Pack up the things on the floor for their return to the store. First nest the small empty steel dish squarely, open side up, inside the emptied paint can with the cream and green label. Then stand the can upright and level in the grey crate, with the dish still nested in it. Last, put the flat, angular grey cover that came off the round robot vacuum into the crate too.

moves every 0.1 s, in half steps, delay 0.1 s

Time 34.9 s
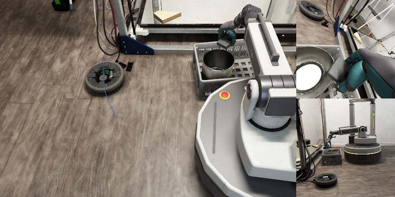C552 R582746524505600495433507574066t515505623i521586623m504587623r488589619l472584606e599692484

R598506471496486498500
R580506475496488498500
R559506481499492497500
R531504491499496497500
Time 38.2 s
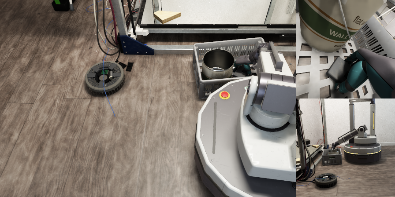C552 R607802515507600495425509565071t516502623i521588623m504588623r488590619l473584606e620738482

R500494500i500501500m500501500r500502500
R500486500t500497499i500504499m500505500r500505500l500505498
R500476500t500494499i500508498m500507500r500507500l500508497
R500462500t500496499i500506499r500505500l500508497
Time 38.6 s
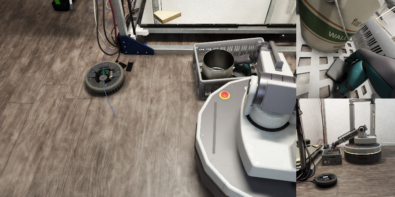C552 R607800515507600495425509565076t515501623i521591622m504592623r488593619l472588605e620737482

R500450500t500499500m500502500r500501500
R500436500t500502500i501500500
R499420502i500499500
R499406502
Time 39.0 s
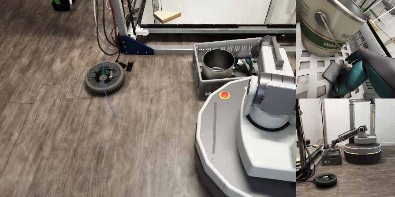C552 R607788515507600495425509565082t515499622i521595621m504595623r488596619l472595602e620728481

R500398500
R500394500
R500394500
R499396502
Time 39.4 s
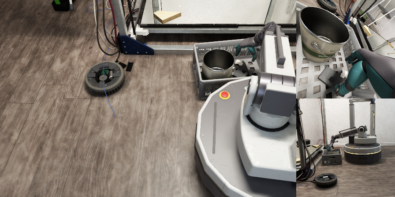C552 R607764515507600495425509565081t515499622i521595621m504595623r488596619l472595602e619706480

R499400502
R498418499
R498440499
R500468500
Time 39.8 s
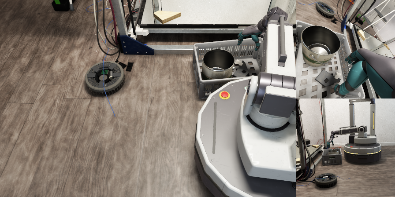C552 R606747515507600495425509565081t515499622i521595621m504595623r488596619l472595602e619692479

hold
hold
hold
hold
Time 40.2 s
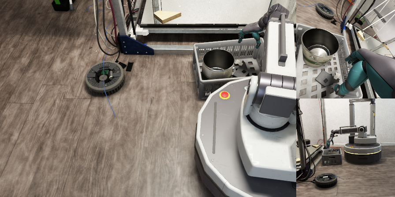C552 R607746515507600495425509565081t515499622i521595621m504595623r488596619l472595602e619691479

hold
hold
hold
hold
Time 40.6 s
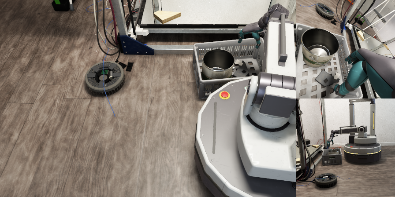C552 R607746515507600495425509565081t515499622i521595621m504595623r488596619l472595602e619691479

hold
hold
hold
hold
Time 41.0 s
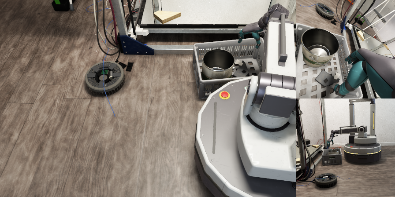C552 R607746515507600495425509565081t515499622i521595621m504595623r488596619l472595602e619691479

done
